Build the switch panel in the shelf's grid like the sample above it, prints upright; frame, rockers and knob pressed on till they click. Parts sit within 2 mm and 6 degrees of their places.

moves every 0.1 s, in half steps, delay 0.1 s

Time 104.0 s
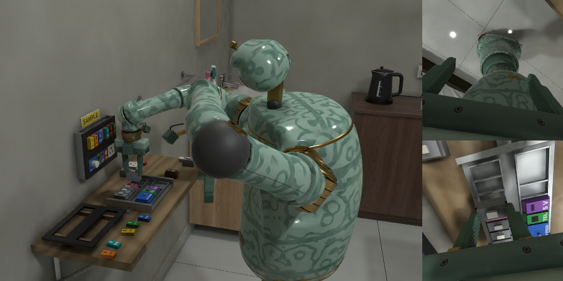C520 R436663603500600500597500474041e493599645 L500616482500600500484500599110e507563410

hold
hold
R500516500
R500530500500502502500
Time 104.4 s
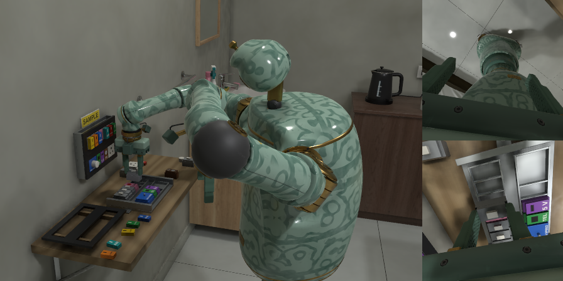C520 R436663603500600500597500474041e493599645 L500616482500600500484500599110e507563410

R500536498
R500532498
R500524500
R500518500
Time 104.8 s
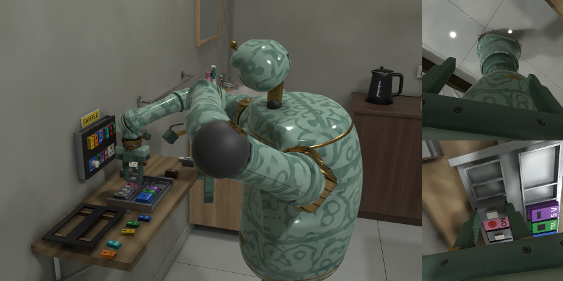C520 R436671603500600501596501473041e493601644 L500616482500600500484500599110e507563410

R500510500
hold
hold
R500500500
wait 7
R500500500500500500510
